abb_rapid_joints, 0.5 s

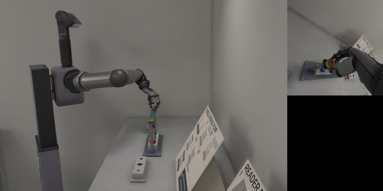R joints 106 61 73 117 -117 -102 117, 469 -252 188, 0 -1 -100, 44 -90 1, 17, tips 7 24 103, 20 56 105, 5 52 104, -9 35 47. Torso joints 805. Base. Camera -210 -1712 604, 38 90 -21, 92 -40 -4
MoveAbsJ [106.1,60.6,72.6,117.4,-117.3,-102.0,117.2], vmax, fine, tool0;
g_MoveTo 17.0;
Set_thumb [6.8,24.5,103.4];
Set_index [20.4,55.9,105.0];
Set_middle [5.0,52.2,104.0];
Set_ring [-8.6,35.2,47.4];
Set_torso [804.6];
Set_base [0.0,0.0,0.0];

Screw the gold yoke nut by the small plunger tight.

MoveAbsJ [106.1,60.6,72.6,117.2,-117.3,-101.7,117.2], vmax, fine, tool0;
g_MoveTo 13.7;
Set_thumb [6.4,24.6,103.5];
Set_index [21.0,56.0,105.0];
Set_middle [5.0,52.6,103.8];
Set_ring [-8.6,35.0,47.7];
Set_base [0.0,0.1,0.0];
